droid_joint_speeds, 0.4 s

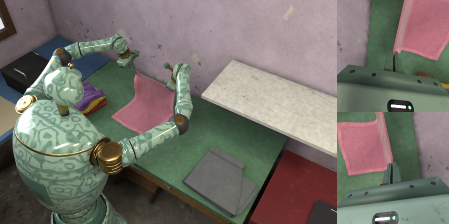R joints 104 29 -77 65 -109 93 -85, 674 -138 203, 21 43 -88, 97 1 24, 3. L joints 118 22 -101 64 -98 85 -76, 675 115 205, 23 -25 -94, -97 0 -24, 3. Torso joints 233. Base. Camera -351 -821 1296, 57 39 -72, 56 -83 0

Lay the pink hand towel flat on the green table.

[-0.12, -0.26, -0.02, -0.56, 0.02, -0.21, -0.29, 1.00, -0.24, -0.24, 0.00, -0.53, 0.00, -0.18, -0.23, 1.00, 0.000, 0.000, 0.000, 0.000]
